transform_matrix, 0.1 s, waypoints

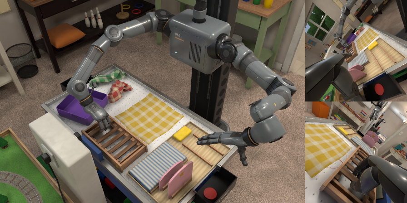R 662 -78 63, -1 0 -100, -7 100 0, 16, tips 17 31 123, 25 65 125, 6 64 124, -14 62 121. L 507 491 198, 20 0 -98, -16 99 -3, 96, tips 16 26 116, 33 -140 100, 6 -153 101, -22 -147 95. Base. Camera 1115 751 1070, -50 -52 -69, -70 72 -4
right matrix: -0.997 -0.070 -0.010 0.662 -0.070 0.998 0.001 -0.078 0.010 0.002 -1.000 0.063; gripper: 0.016; thumb: 0.017 0.031 0.123; index: 0.025 0.065 0.125; middle: 0.006 0.064 0.124; ring: -0.014 0.062 0.121
left matrix: -0.966 -0.157 0.204 0.507 -0.160 0.987 0.002 0.491 -0.201 -0.030 -0.979 0.198; gripper: 0.096; thumb: 0.016 0.026 0.116; index: 0.033 -0.140 0.100; middle: 0.006 -0.153 0.101; ring: -0.022 -0.147 0.095
base: 0.000 0.000 0.000

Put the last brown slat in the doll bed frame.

right matrix: -0.997 -0.078 -0.008 0.662 -0.078 0.997 0.001 -0.078 0.008 0.001 -1.000 0.061; gripper: 0.000; thumb: 0.017 0.039 0.121; index: 0.025 0.061 0.124; middle: 0.006 0.061 0.123; ring: -0.014 0.059 0.120
left matrix: -0.968 -0.155 0.197 0.507 -0.157 0.988 0.005 0.491 -0.195 -0.026 -0.980 0.198; middle: 0.006 -0.153 0.102
